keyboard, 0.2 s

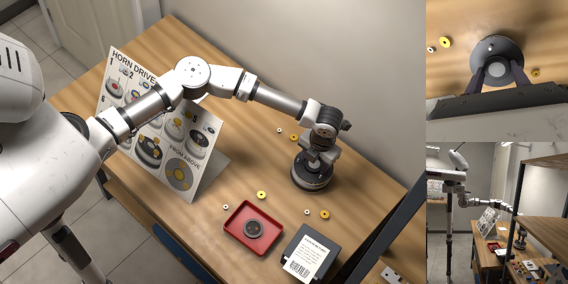R 275 1316 728, 0 100 1, 74 1 -67, 56. Base. Camera 2195, -1 85 52, 100 1 0

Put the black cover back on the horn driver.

> f2 x8
